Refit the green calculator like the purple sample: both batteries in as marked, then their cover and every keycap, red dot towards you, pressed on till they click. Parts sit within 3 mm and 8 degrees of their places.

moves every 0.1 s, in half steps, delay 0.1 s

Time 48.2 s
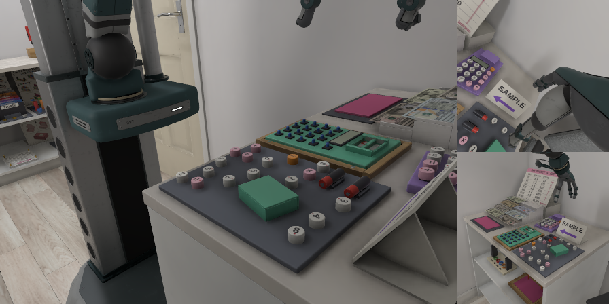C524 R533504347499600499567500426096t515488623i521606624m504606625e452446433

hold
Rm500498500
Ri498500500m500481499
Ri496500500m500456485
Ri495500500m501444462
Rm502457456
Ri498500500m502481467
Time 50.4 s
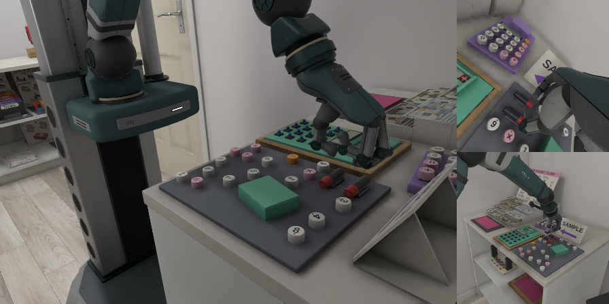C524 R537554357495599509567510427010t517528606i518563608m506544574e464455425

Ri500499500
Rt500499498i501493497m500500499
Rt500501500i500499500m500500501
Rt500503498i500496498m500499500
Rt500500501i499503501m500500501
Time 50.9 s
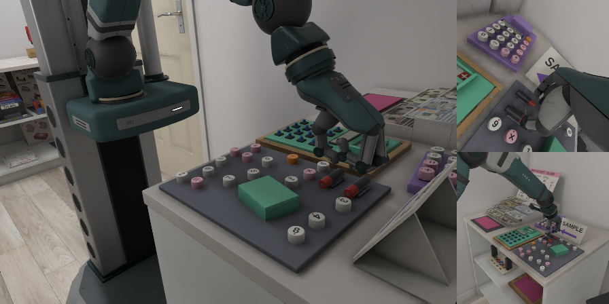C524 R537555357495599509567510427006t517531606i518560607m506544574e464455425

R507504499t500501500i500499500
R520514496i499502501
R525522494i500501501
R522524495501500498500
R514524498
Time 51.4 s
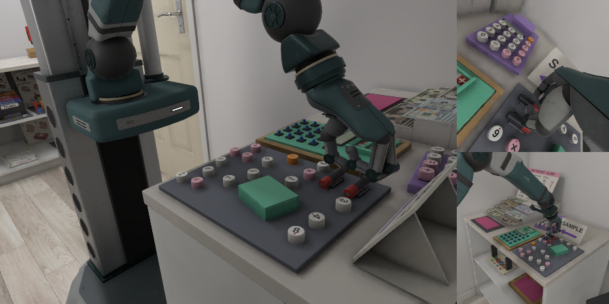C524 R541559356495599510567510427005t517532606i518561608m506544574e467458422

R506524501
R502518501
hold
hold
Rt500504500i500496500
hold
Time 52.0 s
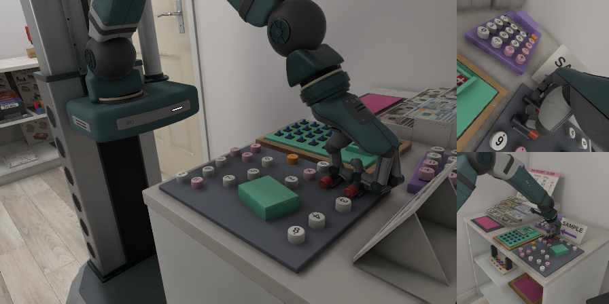C524 R542562356496599510567510427005t517532606i518561608m506544574e469459421

Rt500504500i499500500
Rt500500499i500499499m500500499
Rt501501499i501497498m500500497
hold
R498496499i501496499m500500497
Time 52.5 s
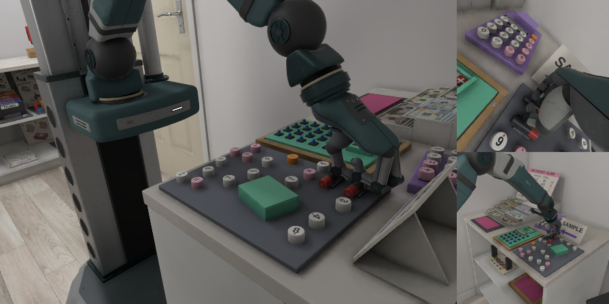C524 R542562356496599510567510427002t518535606i518560607m506544573e469460421

R500476500t500502499m500500497
R504456506m500500497
R516452527502500496500t500503499m500500497
R530464554504500495500m500500497
R543480575505500494500m500500497
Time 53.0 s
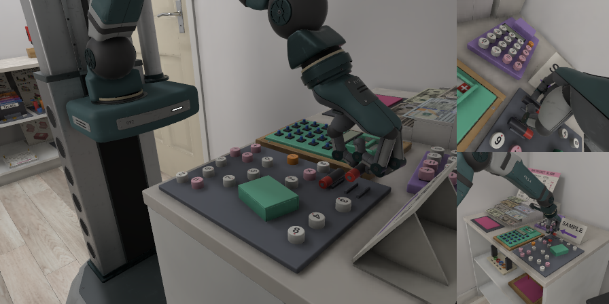C524 R544555360497599511568510427002t518534606i519559608m506544568e467456426

R550492589506500492500i500496498m500500497
R554498593507500490500
R553502590509500491500
R540512571507500494500
R527518547504500495500
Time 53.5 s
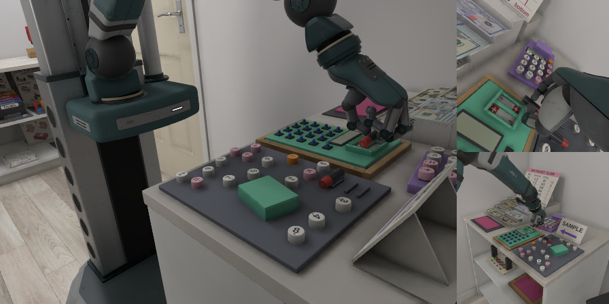C524 R556553380504599516568509428002t518534606i518559608m506544565e469454433

R513514524
hold
R501500503
hold
hold
R500502500
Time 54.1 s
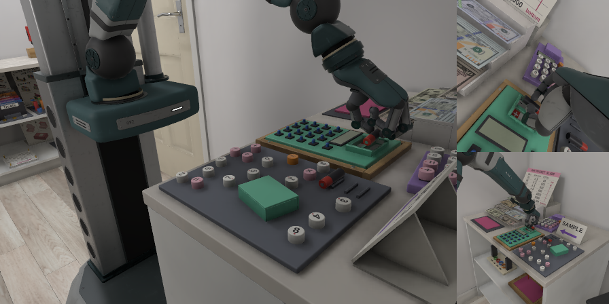C524 R559556386506598518569509428002t518534606i518559608m506544565e471454434

R501510498
R501518498
R501520498
R501518498i500498499
Rt500501500i500499500
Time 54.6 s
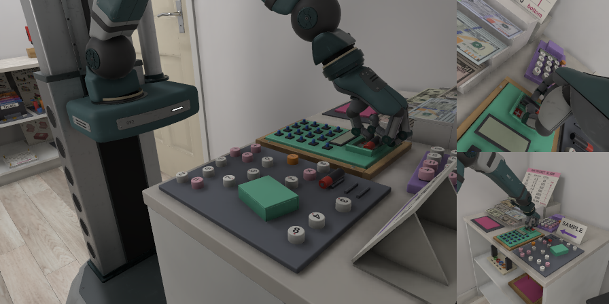C524 R560559386506598518569509428002t518534606i518559608m506544565e472456433

R500504500t500499500i500501500
Rt500498500i500502500
hold
Rt500499500
R500498500
R500484500i499502501
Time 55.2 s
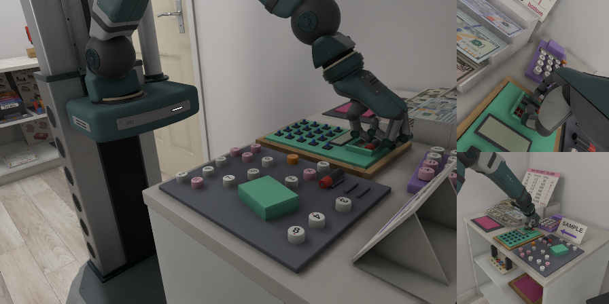C524 R559560386506598518569509428004t518532606i518560607m506544565e472456433

R496470498
R482472487499500502500m500500504
R461484471498500505500m500500506
R433492450496500509500m500500506
R411490435495500511500m500500502
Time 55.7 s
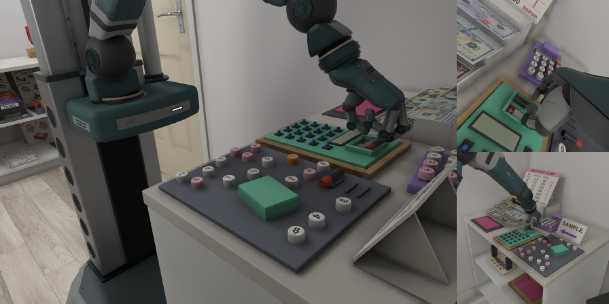C524 R554555382503599517568510428005t518532606i518562608m506544569e467453433

R399488427494502513500m500500502
R403490429496502514500m500500502
R426504444498502510500
R455516464499500506500m500500502
R477516483498500504500m500500502
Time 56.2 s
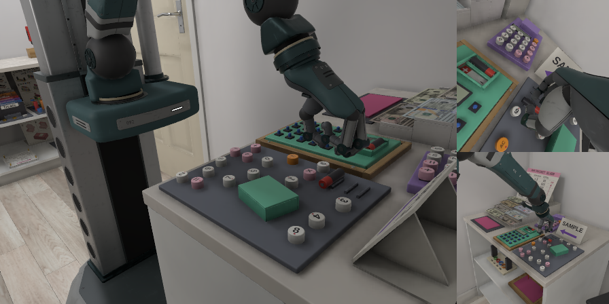C524 R532554366495599513566513426005t518532606i518562608m506543572e460450429

hold
hold
hold
hold
hold
R512508497500498500500
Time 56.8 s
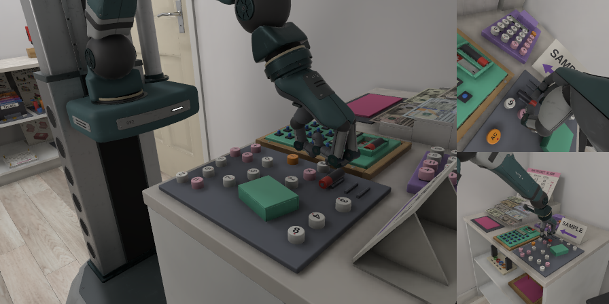C524 R530555365494599512566514426005t518532606i518562608m506543574e460450429

R525516494
R527522495500498500500
R520522496500498500500
R510522498
R504522500
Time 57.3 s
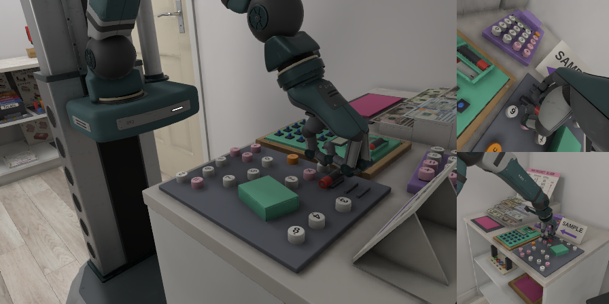C524 R535560364493599513567514427005t518532606i518562608m506543574e464454426

hold
R499506502t500504500i501495500
Rt500502499i501498499
Rt500503498i501497498m500500497
Ri500498499
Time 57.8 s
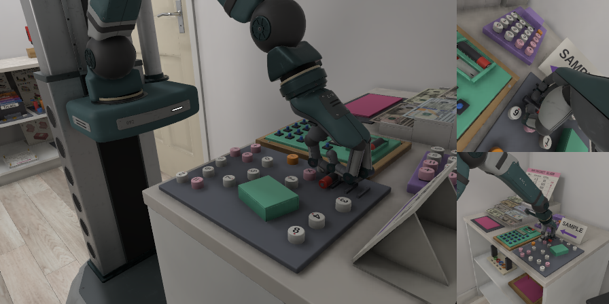C524 R535562363493599512567514427002t518535606i519560607m506543574e465455425

R500498500t500502499i500497499m500500497
R500480500m500500497
R500458500500498500500m500500497
R501444503500492504500t500503499m500500497
R506448505499484511500m500500497
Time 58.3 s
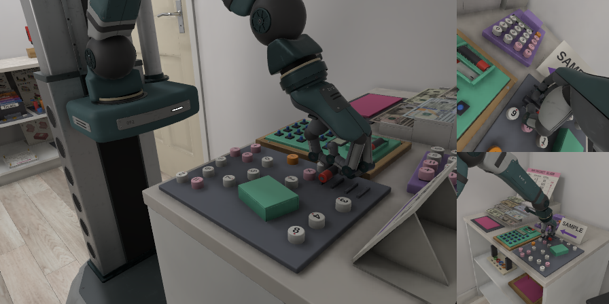C524 R535557364493599512568514428002t518534606i518560607m506543569e463453427

R512468512497464521500m500500497
R515486520496444529500
R515496525495432535500
R516500527498428534500m500501499
R517500525498426532500
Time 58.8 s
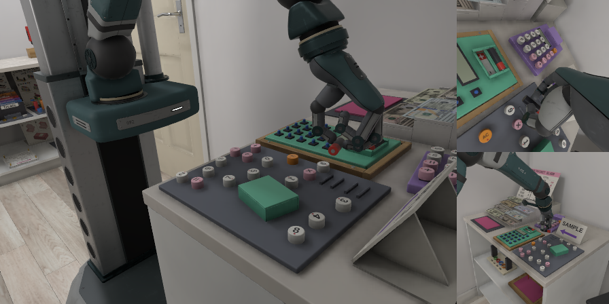C524 R537551367468595500587530462002t518534606i518560607m507543565e468455427

R516502527501426531500
R514502526502424529500
R515500525505424528500
R513500524505424527500
R513502524509424524500
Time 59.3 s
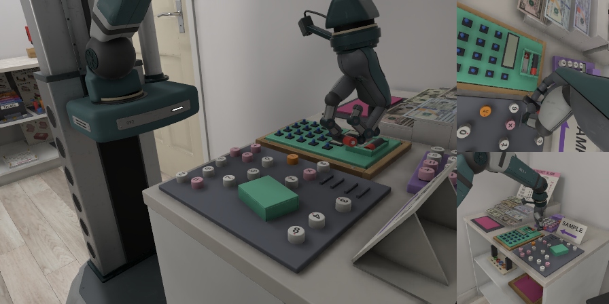C524 R540550372453585476584551516002t518535606i518560607m506544565e474461426

R512500523510424522500
R512498521512424521500
R513498519515424520500
R513500519518424519500
R513500519518426517500
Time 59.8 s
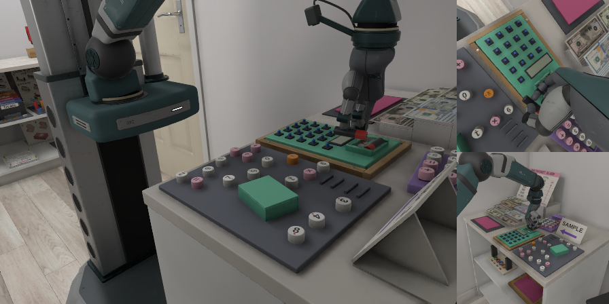C524 R545550378464580451537560571002t518535606i518560607m506544565e484469426

R515498520522426514500
R515498520525426513500
R516500518528426515500
R517500516532426512500
R518500517533428511500
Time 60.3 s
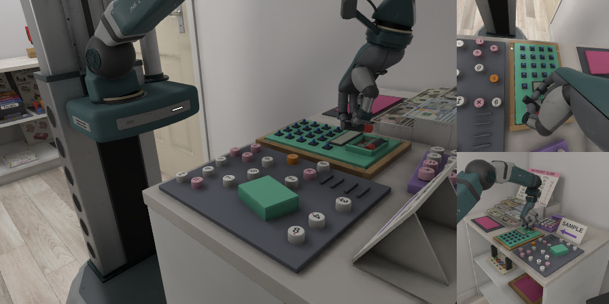C524 R549550383487587453474543587002t518535606i518560607m506544565e491479426

R518502519535432510500
R517508516533440509500
R512524512524460505500
R506534507513480501500
R501524503
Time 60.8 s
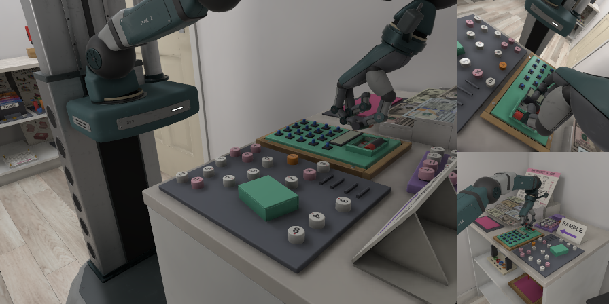C524 R553553387500597474432519571002t518535606i518560607m506544565e497492424

hold
R500500500
hold
R500502500
R500508500
R500516500
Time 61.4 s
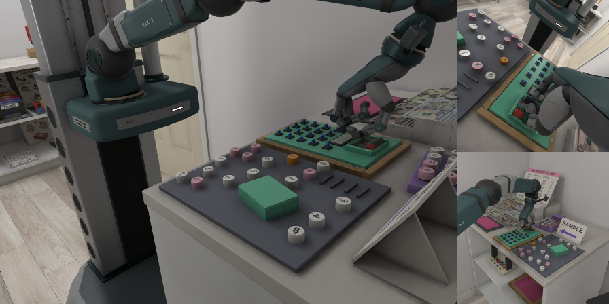C524 R554556387500597475431518570002t518535606i518560607m506544565e497492424

R500520500
R500518500t500502499
Rt500501500i500499500
R499500502t500499500i500501500
R500484500i500502500
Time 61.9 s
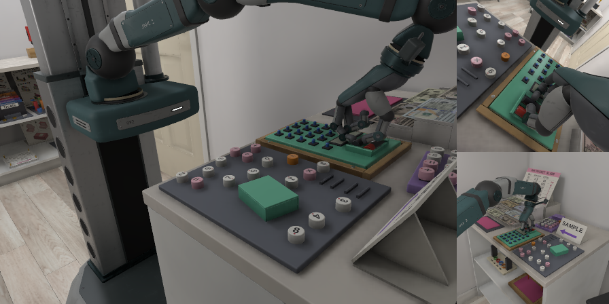C524 R554559387500597475431518570002t518534606i518559607m506544565e498493424

R500470500498504499500t500499500
R497474497486522496500t500498500m500499504
R495486496472544494500m500500506
R494494495463564490500m500499507
R493494492462574487500i500500501m500500505
